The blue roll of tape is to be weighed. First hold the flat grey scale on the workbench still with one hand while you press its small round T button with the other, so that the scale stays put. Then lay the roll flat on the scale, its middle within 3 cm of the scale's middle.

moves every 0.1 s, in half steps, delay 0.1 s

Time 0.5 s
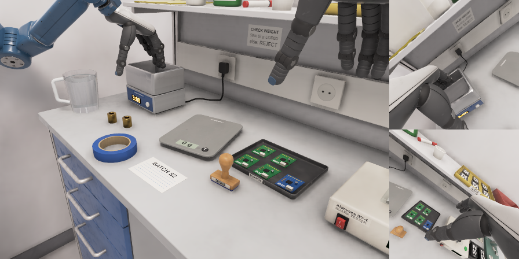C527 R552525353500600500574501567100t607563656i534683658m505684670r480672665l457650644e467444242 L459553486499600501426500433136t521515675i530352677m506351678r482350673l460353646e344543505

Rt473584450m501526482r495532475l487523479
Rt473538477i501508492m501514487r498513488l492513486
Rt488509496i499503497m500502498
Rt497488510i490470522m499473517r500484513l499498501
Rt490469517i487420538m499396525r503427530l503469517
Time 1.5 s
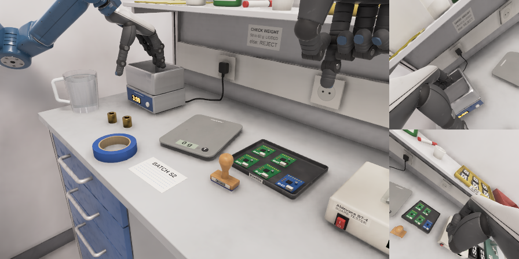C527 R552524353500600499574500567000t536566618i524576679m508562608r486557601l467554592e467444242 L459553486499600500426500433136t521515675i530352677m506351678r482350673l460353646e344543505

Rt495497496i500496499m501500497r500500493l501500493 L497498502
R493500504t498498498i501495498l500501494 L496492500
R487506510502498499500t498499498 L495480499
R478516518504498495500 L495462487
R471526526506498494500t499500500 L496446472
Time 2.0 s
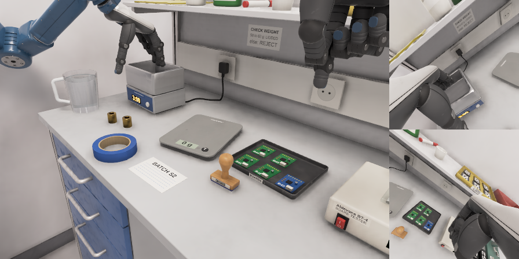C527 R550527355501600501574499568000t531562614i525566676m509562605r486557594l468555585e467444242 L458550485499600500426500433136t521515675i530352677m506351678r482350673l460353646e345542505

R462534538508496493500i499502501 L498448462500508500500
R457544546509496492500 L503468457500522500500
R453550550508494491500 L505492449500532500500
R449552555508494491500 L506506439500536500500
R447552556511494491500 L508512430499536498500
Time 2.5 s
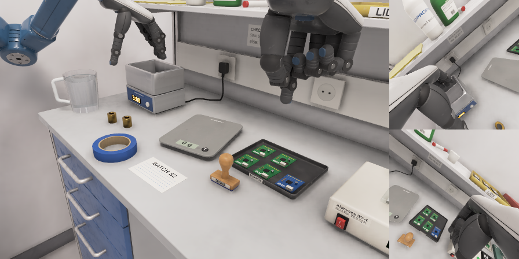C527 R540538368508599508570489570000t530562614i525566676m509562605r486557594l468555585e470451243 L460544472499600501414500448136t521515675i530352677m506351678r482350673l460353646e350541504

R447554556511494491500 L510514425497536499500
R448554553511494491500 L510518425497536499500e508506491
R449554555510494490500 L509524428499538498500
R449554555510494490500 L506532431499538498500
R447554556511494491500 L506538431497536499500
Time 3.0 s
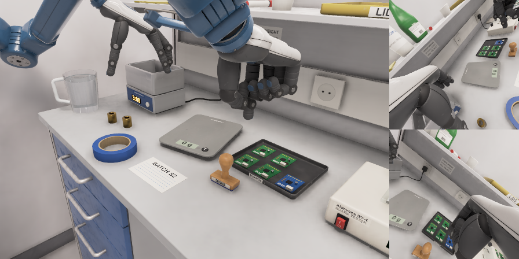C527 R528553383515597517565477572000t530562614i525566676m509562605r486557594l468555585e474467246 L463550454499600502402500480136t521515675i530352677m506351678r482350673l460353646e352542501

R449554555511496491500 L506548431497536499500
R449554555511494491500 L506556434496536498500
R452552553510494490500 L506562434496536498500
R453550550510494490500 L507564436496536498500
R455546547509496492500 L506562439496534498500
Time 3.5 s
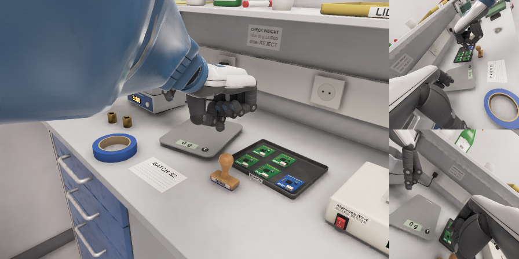C527 R516567397522594527559465573000t530562614i525566676m509562605r486557594l468555585e477488251 L466565437499600501401499513136t521515675i530352677m506351678r482350673l460353646e351547497

R461540541508496493500 L504554447498530497500
R470530531506496494500 L502540460498522497500
R478520522505498497500 L500528472499514498500
R486510513503500498500 L498514485497506499500
L497504495497502499500
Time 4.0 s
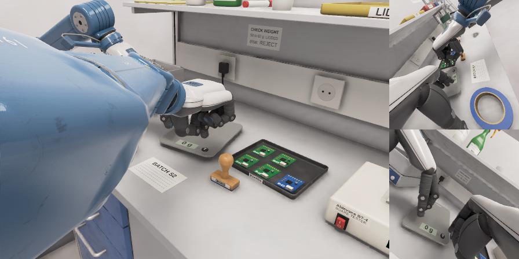C527 R510575405525591532556459572000t530562614i525566676m509562605r486557594l468555585e476503255 L467575427499600501405499530136t521515675i530352677m506351678r482350673l460353646e351550494

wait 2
R497498499
L497498499
hold
R495496499 L495496499
hold
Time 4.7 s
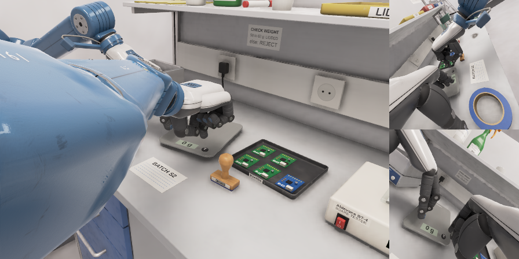C527 R510575405525591532556459572000t530562614i525566676m509562605r486557594l468555585e476503255 L467575427500600500405500530136t521515675i530352677m506351678r482350673l460353646e351550494

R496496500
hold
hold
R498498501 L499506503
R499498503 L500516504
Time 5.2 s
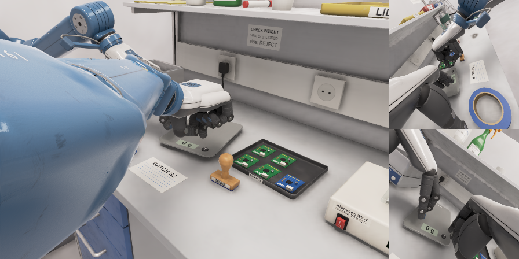C527 R509575405525591532556459572000t530562614i525566676m509562605r486557594l468555585e476503255 L467575427500600500405500530136t521515675i530352677m506351678r482350673l460353646e351550494

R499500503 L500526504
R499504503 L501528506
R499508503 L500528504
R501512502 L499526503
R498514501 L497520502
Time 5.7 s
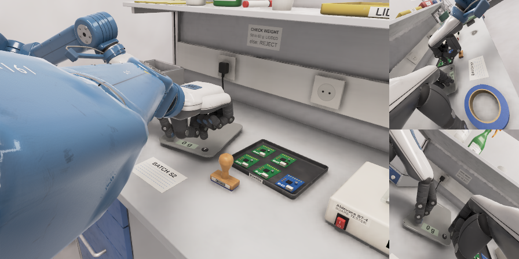C527 R510577406525591532556459572000t530562614i525566676m509562605r486557594l468555585e476505255 L468583428500600500405500530136t521515675i530352677m506351678r482350673l460353646e348552493

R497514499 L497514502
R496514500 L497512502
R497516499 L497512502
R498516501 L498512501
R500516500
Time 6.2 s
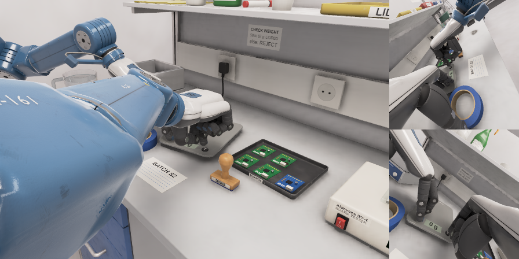C527 R510581406525591532556459572000t530562614i525566676m509562605r486557594l468555585e475508256 L468584428503600500405503531136t521515675i530352677m506351677r482350673l460353646e346553493

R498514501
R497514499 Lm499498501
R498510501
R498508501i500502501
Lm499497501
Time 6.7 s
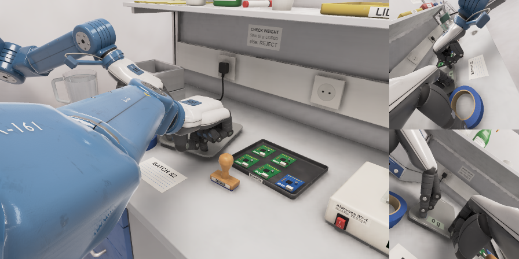C527 R510584406525591532556459572000t530562614i525566676m509562605r486557594l468555585e474510256 L468584428503600499405503531136t521515675i530352677m506352677r482350673l460353646e346554493

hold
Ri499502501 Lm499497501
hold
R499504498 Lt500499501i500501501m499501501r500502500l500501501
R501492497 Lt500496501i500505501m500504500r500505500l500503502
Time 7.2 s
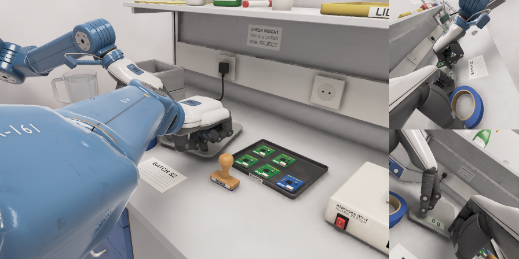C527 R510584406525591532556459572000t530562614i525567677m509562605r486557594l468555585e474510256 L468584428503600499405503531136t521516675i530352677m506352678r482351673l460353646e346554493

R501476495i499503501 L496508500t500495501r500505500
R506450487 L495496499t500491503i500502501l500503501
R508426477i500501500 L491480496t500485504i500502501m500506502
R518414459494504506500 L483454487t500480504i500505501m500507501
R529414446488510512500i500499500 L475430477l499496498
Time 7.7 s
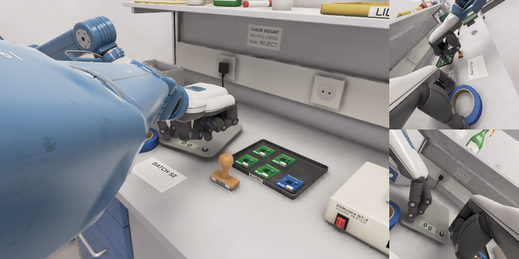C527 R513572401524592531558461572000t530562614i524568677m509562605r486557594l468555585e476496252 L467581427501600499405501530116t521499680i529364680m506358679r482355673l461362650e348553493

R539424431486516515500i500499500 L462438462501488502500t500493501m500502500
R546438420482518517500i500499500 L448460450500476500500t500518497i500488497m500497500
R553456412481520518500 L438486437500470500500t500517497i500486497m500498500
R555470408480520521500 L438498437502472499500t500506499i500492498m500501500e498534457
R553490412482518520500 L452504449501478502500t500491502i500502501m500503500e500524465
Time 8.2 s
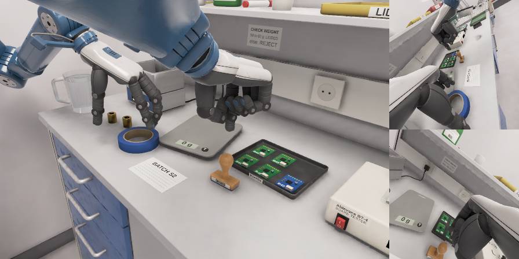C527 R524559382515598516572478566000t530562614i524568677m509562605r486557594l468555585e475473247 L456572416502600499401502514127t521507678i529358679m506358678r482355673l461359649e348556489

R547502422484516516500 L469502470501486502500i500503501
R533506446487512510500 L485500486t500509498i500496499m500497500
R519504466490508506500 Lt500508498i500497499m500498499
R507500484 Lt500501500i500501500m500500499
Lt500492502i500504501m500502500
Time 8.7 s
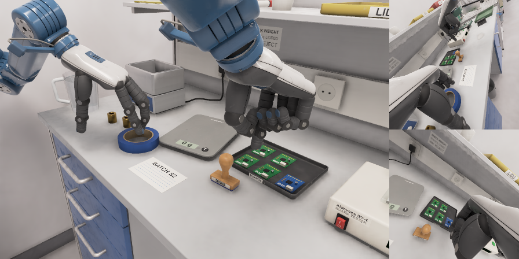C527 R533560366504600504580494559000t530562614i524568677m509562605r486557594l468555585e473461245 L451572410502600500400502505124t521505678i529361680m506359678r482355673l461359649e347560483

Lt500494502
Lt500498500i500497499
L497498499500498500500t500501500i500495499
L499500503500496500500t500502500
L503500505500492500500
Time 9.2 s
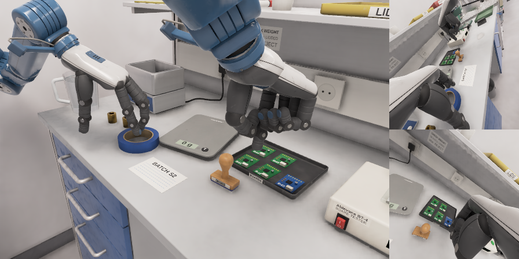C527 R533559366505600503580494559000t530562614i524568677m509562605r486557594l468555585e473461245 L451572410502600500400502504118t521500679i529362680m506360678r482355673l461359649e348560483

L506500510500484500500
L509500511500476500500m500499500
L513502514500472500500t500501500
L515500514502470499500
L516500516502470499500
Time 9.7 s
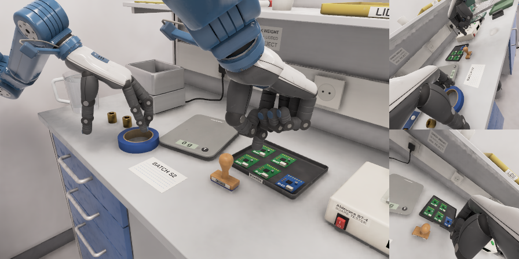C527 R533559366505600503580494559000t530562614i524568677m509562605r486557594l468555585e473461245 L454573413502600500401501483121t521502679i529361680m506359678r482355673l461359649e350562477

L514500515502470499500t500499500
L514502515502470499500m500501500
L514502515502468499500t500499500
L515500514500468500500t500509498i501495498m500497500
L515500514501470502500e529500474
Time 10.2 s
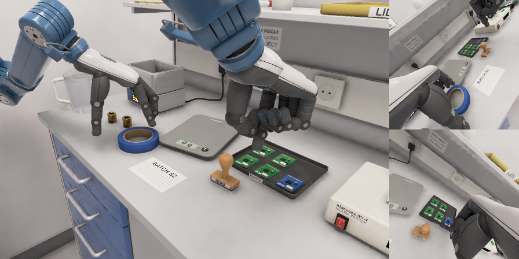C527 R533559366505600503580494559000t530562614i524568677m509562605r486557594l468555585e473462245 L458574417502600500410502456121t521503679i529361680m506359678r482355673l461359649e353565469

L516502516503470501500
L515500517503470501500i500493498
L514500515502470499500
L514500515502470499500
L514500515502470499500i500497499
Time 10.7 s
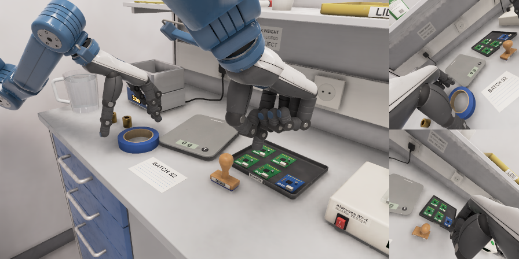C527 R533560366505600503580494559000t530562614i524568677m509562605r486557594l468555585e473462245 L463574422502600500426501433131t521510677i530358679m506356678r482355673l461359649e359565462

L513500514503474501500
L509500508503482501500e525488492
L506500506502488499500e522484506
L500498504500494500500e514488508
hold
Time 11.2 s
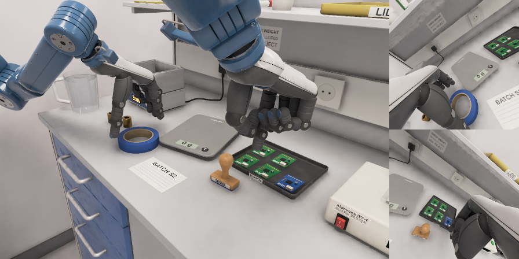C527 R533560366505600503580494559000t530562614i524568677m509562605r486557594l468555585e473462245 L465575424501600501437502422131t521510677i529359679m506356678r482355673l461359649e363563461

L497496499500500500500
L497498499
hold
L497506502
L497514502
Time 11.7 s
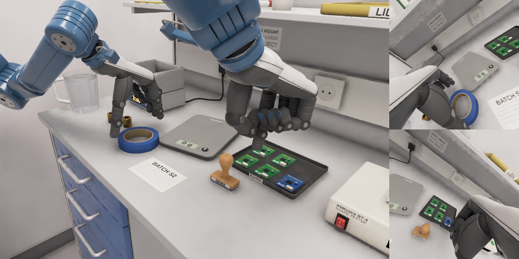C527 R533560366505600503580494559000t530562614i524568677m509562605r486557594l468555585e473462245 L465575424501600501437502422131t521510677i529359679m506356678r482355673l461359649e363564461

L497528502
L498536501
L498540501
L496538500
L497530499
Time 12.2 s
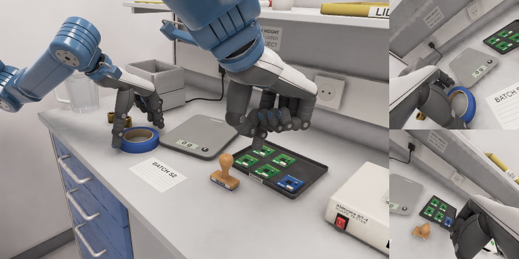C527 R533560366505600503580494559000t530562614i524568677m509562605r486557594l468555585e473462245 L465585424501600501437501422131t521510677i529359679m506356678r482355673l461359649e359566460

L497518499
L498508501
hold
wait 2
Lt500498500m500503500r500504500l500504502
Lt500495500i500500499m500506500r500507500l500507503
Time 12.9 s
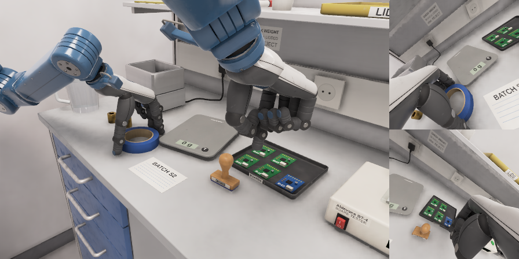C527 R533560366505600503580494559000t530562614i524568677m509562605r486557594l468555585e473462245 L465588424501600501437502422131t521510677i529359679m506357678r482356673l461359649e358567460

Lt500492500i500504499m500509500r500510500l500508504
Lt500490500i500504499m500510500r500510500l500508503
Lt500490500i500503498m500511500r500510500l500506503
Lt500490500i500504499m500505500r500505500l500502501
L497498499t500497500i500507500m500505500r500505500l500499500
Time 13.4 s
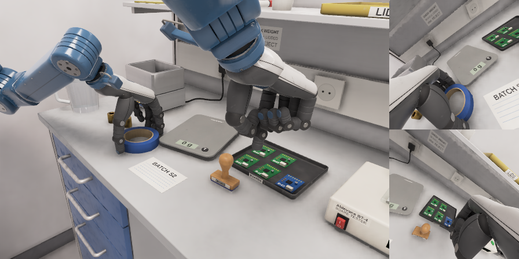C527 R533559366505600503580494559000t530562614i524568677m509562605r486557594l468555585e473462245 L465588424501600501437502422108t521498677i529366679m506371678r482371673l461372655e358567460

Lt500503500i500509500m500499500
Lt500494500i500501500m500503499r500501500l500499500
Lt500482501i500502501m500504500
Lt501473500i500505501m500506500
Lt501477500i500508501
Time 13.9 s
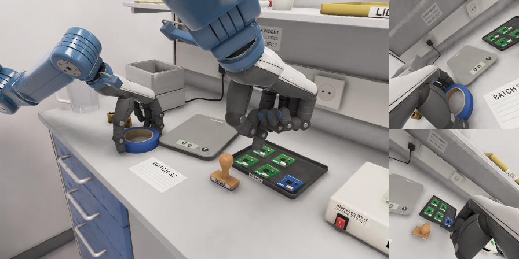C527 R533560366505600503580494559000t530562614i524568677m509562605r486557594l468555585e473462245 L465587424501600501437501422103t521495677i529369679m506370678r482373673l461370654e358567460

Li500510500m500510499r500501500l500501500
Li500511500
hold
hold
Le505494504
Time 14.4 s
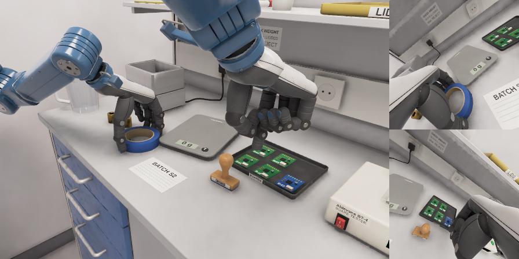C527 R533560366505600503580494559000t530562614i524568677m509562605r486557594l468555585e473462245 L465588424501600501437501422102t522493677i530370678m506370678r482374673l461371654e358567460

R496486500e501502502 L497488499e505486504
R496470500e501486502 L498472501e505472501
R497454499500500500500e501470502 L498454501e506460499
R497446499e501460502 L496444500e508454498
R497446499e501462502 L496444500e508454498
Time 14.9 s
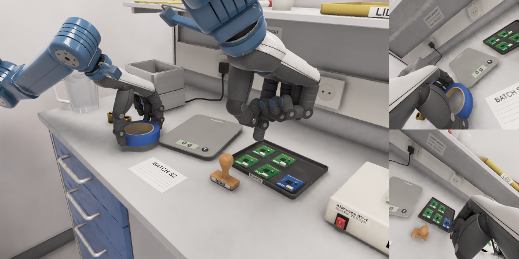C527 R533552366504600503580494559000t530562614i524568677m509562605r486557594l468555585e473455245 L465580424501600501437502422102t522493677i530369678m506370678r482374673l461371654e358560460

R496452500e503466501 L497450499e506454499
R496464500e504472502 L500464500e502456499
Re505484504 L497482499e499470498
hold
hold
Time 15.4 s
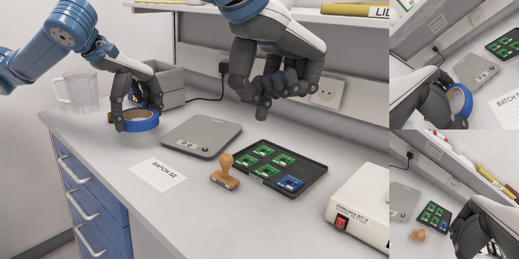C527 R533545366504600503580495559000t530562614i524568677m509562605r486557594l468555585e473447245 L465573424501600501437502422102t522493677i530369678m506370678r482374673l461371654e358552460

L498496501
R497494499
L498496501
L505498501500502500500
L516500504500506500500
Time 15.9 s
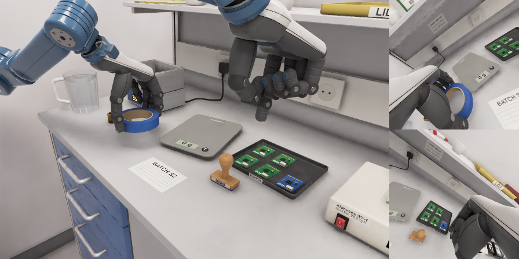C527 R533544366504600503580495559000t530562614i524568677m509562605r486557594l468555585e473447245 L466573424501600501437502422102t522493677i530369678m506370678r482374673l461371654e358551461

L536504507500514500500
L554506510499520498500
L574510512499526498500
L587510514501530497500e540466521
L592512516500532496500t499479499i499510501e544462521
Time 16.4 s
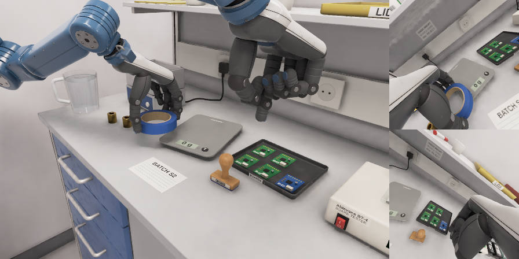C527 R533545366504600503580495559000t530562614i524568677m509562605r486557594l468555585e473447245 L480576427500600501425501434102t522493677i530369678m506370678r482374673l461371654e363548463

L593512517500532496500e544460521
L593512517497532495500e551444535
L591510517499530494500e556430544
L572512516499524494500e548434539
L547516510499516494500e535450528
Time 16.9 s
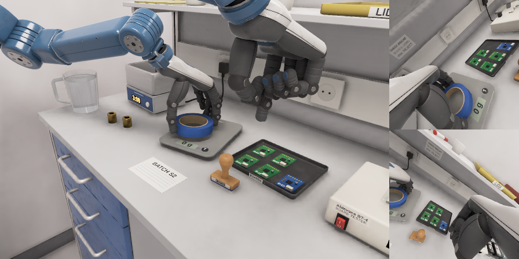C527 R533545366504600503580495559000t530562614i524568677m509562605r486557594l468555585e473447245 L504580431499600502409500458102t521493677i529369678m505370678r482374673l461371654e376534471

L525516507e520468518
L511514503e510480510
L501508502498500497500
Lt501477500i500511501m501511500r500502500l500502501
hold
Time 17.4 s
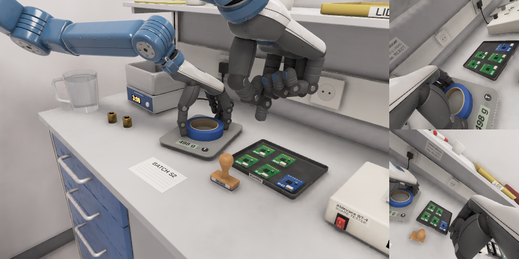C527 R533544366504600503580495559000t530562614i524568677m509562605r486557594l468555585e473447245 L510583433501600501407501462102t521494677i529370678m506371678r482375673l461372654e382525476

R498498501
Lt501481500i499509501m500508500
L496508500t500493500i500503500m500503500l500499500
Lt500499500i500499500m500499500r500499500
Lt500501500i500499500m500499500l500499500
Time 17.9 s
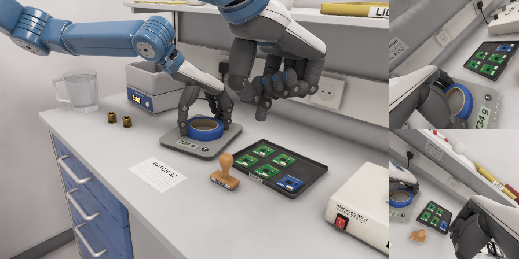C527 R533544366504600503580495559000t530562614i524568677m509562605r486557594l468555585e473447245 L510583433501600500407501462104t521495676i530370678m506371678r482376673l461372655e382525476

Li500499500m500499500r500498500l500498499
Lt500501500i500499500m500499500r500498500
Lt500503500i500497500m500497500r500496500l500496499
Lt500509500i500493500m500493500r500492500l500494498
Lt501514500i500490500m500488500r500486500l500490496
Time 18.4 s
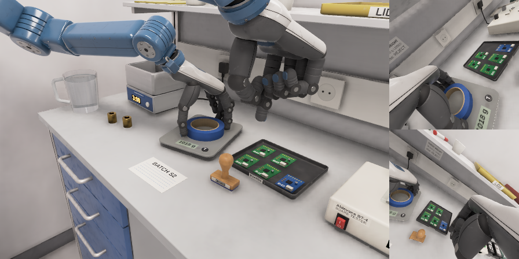C527 R533544366504600503580495559000t530562614i524568677m509562605r486557594l468555585e473447245 L510583433501600500407501462111t521498677i530365679m506367678r482370673l460367653e382525476

L495506499t501517499i500491500m500487500r500487500l500490495
Lt501511499i500496500m500487500l500493497
Lt500506499i500501500m500492500
Lt500498500m500501500
Lt500492502
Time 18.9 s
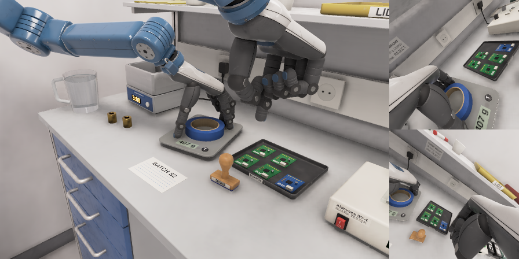C527 R533544366504600503580495559000t530562614i524568677m509562605r486557594l468555585e473447245 L510584433502600501407502462136t521515675i530358679m506353678r482358673l460358648e381526476

Lt500483504i500503501m500506501
Lt500475505i500508502m500508501
Lt500477504i500508502m500508501
L496498500501500497500
L496490500502500492500t501489501m500502500
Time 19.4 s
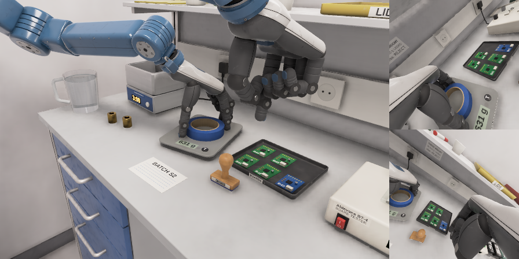C527 R533544366504600503580495559000t530562614i524568677m509562605r486557594l468555585e473447245 L510583433501600500407501462109t521495680i530366681m506362678r482358673l460358648e382525476

L493474500505500485500t501516496i500492497m500496499
L486456496508500482500t501522495i500492497
L462446487509500483500e478506522
L438450476505500488500t500504499i500498500m500499500e472508523
L419458468501500495500t500498501e468512521
